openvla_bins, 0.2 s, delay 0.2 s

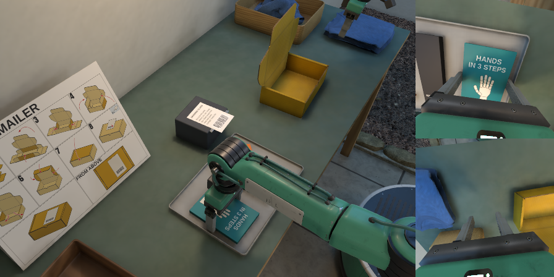R 467 -371 1290, -13 62 77, -50 63 -59, 50. L 41 181 946, -2 67 74, -60 59 -54, 100. Base. Camera 838, 1 -67 -74

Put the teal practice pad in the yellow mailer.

128 128 128 128 128 128 117 128 114 113 128 128 128 225 128 128 128
